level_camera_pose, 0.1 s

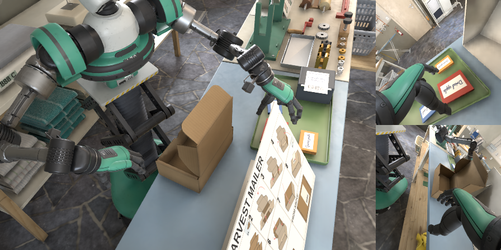R -239 660 454, -1 100 0, 75 0 67, 70, tips 15 4 124, 21 90 125, 4 89 125, -13 90 122, -28 92 108. L 228 709 686, -1 100 0, -93 -1 36, 96, tips 15 11 123, 24 -104 125, 6 -106 125, -10 -40 66, -21 -39 60. Base. Camera 784, -6 73 69, 100 9 0
R440665364499600500575500567070t500500500i500500500m500500500r500500500l500500500 L557677422499600500407499536096t500500500i500500500m500500500r500500500l500500500 B500500500

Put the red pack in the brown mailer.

L557681416500600499407500536096i500499499r500501500
